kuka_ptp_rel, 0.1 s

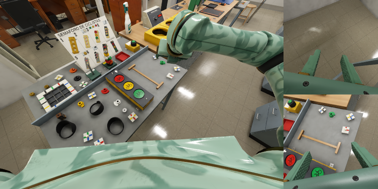R joints 86 37 -76 126 98 -131 -40, 474 -150 315, 63 -11 -77, -22 -97 -4, 90. L joints 33 102 -88 102 47 -58 -28, 176 721 77, 0 66 -76, 100 0 0, 46. Torso joints 426. Base. Camera 107 -3 589, 53 -3 -85, -6 -100 0

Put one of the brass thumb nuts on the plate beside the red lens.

R: PTP_REL {A1 0.04, A2 0.10, A3 -0.01, A4 0.18, A5 0.07, A6 -0.03, A7 0.11}
L: PTP_REL {A1 -0.01, A2 0.11, A3 -0.05, A4 0.16, A5 -0.11, A6 -0.01, A7 0.15}
SET_base({forward -0.3, left 0.8, turn_left -0.14})
